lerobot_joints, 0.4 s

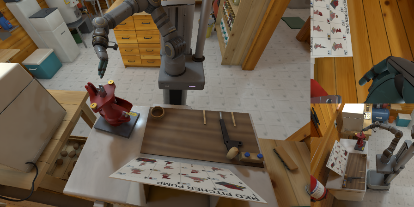R joints -44 -38 -84 104 25 43 -110, 400 -302 336, 58 -27 -77, 74 57 35, 24, tips 12 14 104, 13 65 105, 5 37 62. Torso joints 581. Base. Camera 854 20 722, -62 -14 -78, -12 99 -9
{"j1.pos": -43.6, "j2.pos": -37.9, "j3.pos": -83.9, "j4.pos": 103.5, "j5.pos": 24.5, "j6.pos": 42.9, "j7.pos": -109.7, "grip.pos": 30, "thumb_x.pos": 12.3, "thumb_y.pos": 14.3, "thumb_z.pos": 104.4, "index_x.pos": 12.6, "index_y.pos": 64.8, "index_z.pos": 105.4, "middle_x.pos": 5.1, "middle_y.pos": 36.6, "middle_z.pos": 62.2, "t1.pos": 581.0, "forward.pos": 0.0, "left.pos": 0.0, "turn_left.pos": 0.0}

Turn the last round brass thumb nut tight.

{"j1.pos": -56.7, "j2.pos": -60.6, "j3.pos": -89.9, "j4.pos": 88.9, "j5.pos": 6.9, "j6.pos": 74.4, "j7.pos": -145.0, "grip.pos": 29, "thumb_x.pos": 12.3, "thumb_y.pos": 14.4, "thumb_z.pos": 104.4, "index_x.pos": 12.1, "index_y.pos": 65.3, "index_z.pos": 105.4, "middle_x.pos": 5.1, "middle_y.pos": 36.7, "middle_z.pos": 62.0, "t1.pos": 581.1, "forward.pos": 0.0, "left.pos": -0.2, "turn_left.pos": 0.0}
